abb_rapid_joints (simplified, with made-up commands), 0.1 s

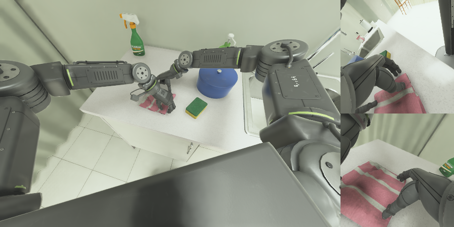R joints 90 41 -109 87 124 -35 -19, 543 -86 926, -24 24 -94, 63 77 3, 81, tips 13 -11 103, 20 89 104, 5 90 105, -8 34 55, -18 32 50. L joints 93 15 -109 92 127 -50 -64, 413 -74 935, 1 0 -100, 53 85 0, 24, tips 12 -21 105, 20 -58 105, 5 -58 105, -9 -34 55, -18 -33 50. Torso joints 735. Camera 120 -19 1389, 50 -14 -86, -26 -97 0
T_ROB_R: MoveAbsJ [89.8,40.6,-109.5,87.3,123.6,-35.5,-18.9], v10, fine, tool0;
T_ROB_R: g_MoveTo 80.6;
T_ROB_R: Set_thumb [12.6,-10.7,103.2];
T_ROB_R: Set_index [20.3,89.2,104.1];
T_ROB_R: Set_middle [5.4,90.1,105.4];
T_ROB_R: Set_ring [-8.1,34.2,55.3];
T_ROB_R: Set_little [-17.9,32.4,49.9];
T_ROB_L: MoveAbsJ [93.2,15.2,-108.9,91.8,126.6,-49.6,-63.5], v10, fine, tool0;
T_ROB_L: g_MoveTo 23.9;
T_ROB_L: Set_thumb [12.4,-21.1,104.6];
T_ROB_L: Set_index [19.9,-57.6,105.0];
T_ROB_L: Set_middle [5.1,-57.6,105.3];
T_ROB_L: Set_ring [-8.7,-34.2,54.6];
T_ROB_L: Set_little [-18.3,-32.9,49.9];
Set_torso [734.7];

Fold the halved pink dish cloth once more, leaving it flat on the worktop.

T_ROB_R: MoveAbsJ [89.9,40.6,-109.5,87.3,123.5,-35.5,-18.8], v10, fine, tool0;
T_ROB_R: Set_thumb [12.6,-10.8,103.2];
T_ROB_R: Set_index [20.4,89.5,104.9];
T_ROB_R: Set_middle [4.7,90.0,105.1];
T_ROB_R: Set_ring [-8.2,34.4,54.8];
T_ROB_R: Set_little [-17.2,32.3,49.3];
T_ROB_L: MoveAbsJ [94.5,14.9,-108.0,92.8,126.8,-49.9,-61.7], v60, fine, tool0;
T_ROB_L: g_MoveTo 23.5;
T_ROB_L: Set_thumb [12.3,-21.3,104.7];
T_ROB_L: Set_index [19.8,-57.4,104.9];
T_ROB_L: Set_middle [5.1,-57.4,105.3];
T_ROB_L: Set_ring [-8.8,-34.3,55.2];
T_ROB_L: Set_little [-18.0,-32.9,49.9];
